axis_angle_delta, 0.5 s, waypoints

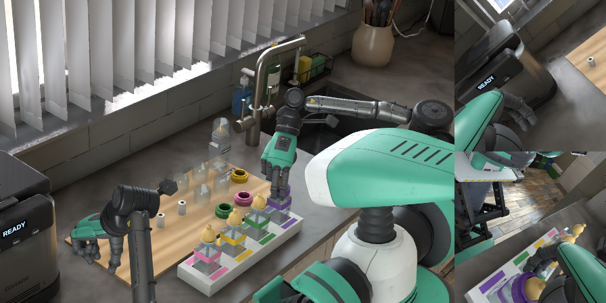R 421 -240 124, 1 -1 -100, -38 93 -1, 45, tips 10 16 124, 25 75 125, 7 78 126, -10 43 56, -22 42 51. L 428 335 223, -1 0 -100, -100 -1 1, 34, tips 15 -22 124, 23 -71 125, 6 -71 125, -10 -40 66, -22 -39 59. Base. Camera -411 1057 1131, 53 -68 -51, -76 -64 7

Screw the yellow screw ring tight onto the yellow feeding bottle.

right position: 1.5 -0.5 5.6; rotation: -0.01 0.00 1.00 50.9; gripper: 6.3; thumb: 0.5 -0.8 0.0; index: -0.1 1.1 0.0; middle: 0.0 0.8 0.0; ring: 0.0 -0.2 0.7; little: 0.0 -0.2 0.6
left position: 0.0 0.1 0.0; thumb: 0.0 0.1 0.0; index: 0.0 0.0 0.0; middle: 0.0 0.0 0.0; ring: 0.0 0.0 0.0; little: 0.0 0.0 0.0
base: 0.0 0.0 0.0
